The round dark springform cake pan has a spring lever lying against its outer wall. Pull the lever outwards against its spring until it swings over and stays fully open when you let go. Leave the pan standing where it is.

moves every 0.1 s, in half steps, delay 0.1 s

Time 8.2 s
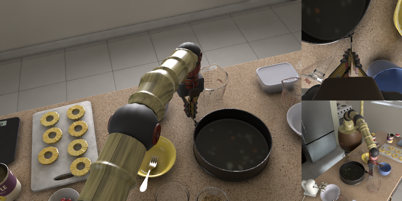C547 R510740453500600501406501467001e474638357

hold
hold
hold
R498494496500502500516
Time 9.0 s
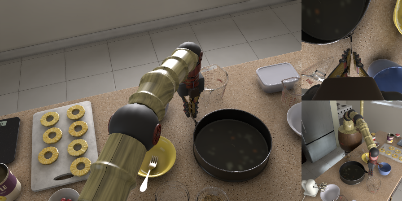C547 R510739453500600500405501469011e474638357

hold
hold
hold
R497486494
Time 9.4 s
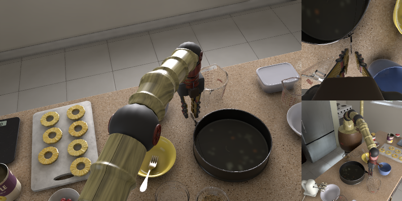C547 R510739453500600500405500469022e474638357

R497466494
R498440496502500498508
R498414496
R498398496500500500538
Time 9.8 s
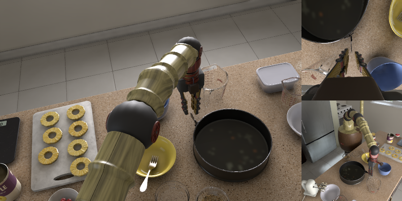C547 R510732453501600501405501469022e473635356

R499388496
R499394496498500500540
R498406496500500500540
R497434494500500500540
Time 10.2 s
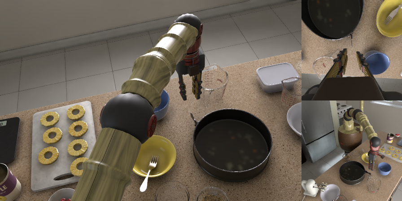C547 R511711453501600501405501469036e472626354

R497466494500500500540
R497490494498500500540
R498498496498500500540
R498498496500500500540
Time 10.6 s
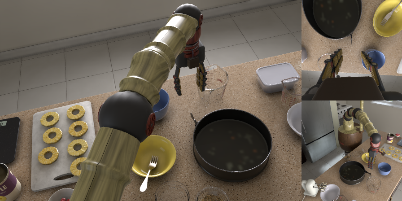C547 R510706452501600501405501469071e472624353

R497496494502500500540
R497494494500500500540
R497494494500500500539
hold
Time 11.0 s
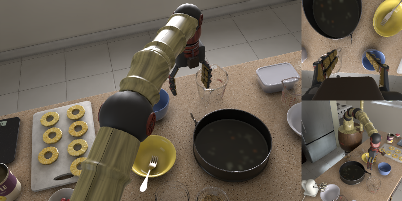C547 R510705453501600501405501469106e472624353

hold
hold
hold
R497496492
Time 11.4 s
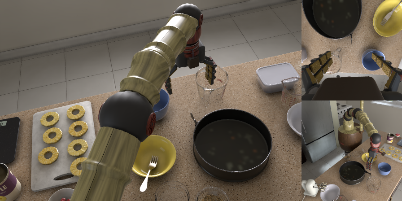C547 R510706453501600501405501469132e472624353

hold
hold
hold
hold
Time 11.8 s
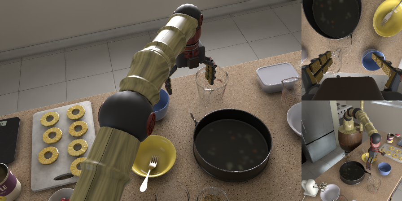C547 R510706452501600501405501469132e472624353

hold
hold
hold
hold
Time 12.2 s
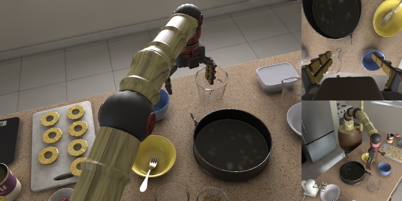C547 R510706452501600501405501469132e472624353

hold
hold
hold
hold
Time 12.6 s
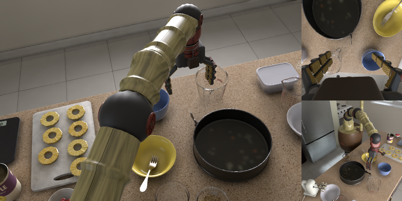C547 R510706452501600501405501469132e472624353

done
